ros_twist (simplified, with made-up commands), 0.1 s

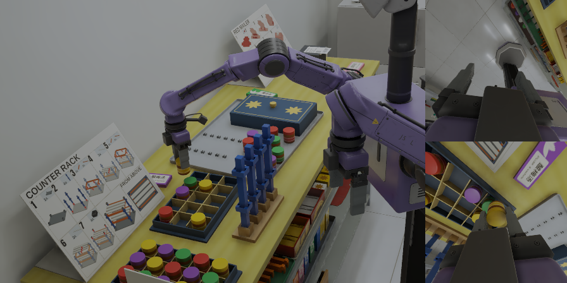R 609 -336 124, 0 0 -100, 24 -97 0, 42. L 332 302 347, 0 0 -100, -1 -100 0, 94. Base. Camera 739 1169 1035, -14 -86 -49, -97 21 -11

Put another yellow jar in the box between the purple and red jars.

right_twist: {linear: {x: 0.106, y: 0.209, z: -0.012}, angular: {x: -0.02, y: 0.02, z: 0.04}}
right_gripper: {position: 0.032}
left_twist: {linear: {x: 0.000, y: 0.000, z: 0.000}, angular: {x: 0.00, y: 0.00, z: 0.00}}
left_gripper: {position: 0.094}
cmd_vel: {linear: {x: 0.000, y: 0.000}, angular: {z: 0.00}}
